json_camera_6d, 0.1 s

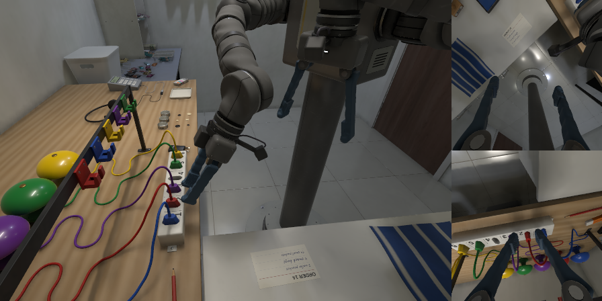R -81 89 528, -48 79 39, 15 51 -84, 38. L 176 -57 469, 1 81 58, -71 -41 58, 124. Camera 1282, -1 -81 -58
{"right": {"position": [-0.081, 0.089, 0.528], "rotation": [0.865, 0.345, 0.366, 0.153, 0.513, -0.845], "gripper": 0.038}, "left": {"position": [0.176, -0.057, 0.469], "rotation": [-0.708, 0.414, -0.572, -0.706, -0.409, 0.579], "gripper": 0.124}}

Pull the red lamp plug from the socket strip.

{"right": {"position": [-0.084, 0.091, 0.528], "rotation": [0.864, 0.345, 0.366, 0.154, 0.512, -0.845], "gripper": 0.038}, "left": {"position": [0.176, -0.057, 0.469], "rotation": [-0.708, 0.414, -0.572, -0.706, -0.409, 0.578], "gripper": 0.124}}
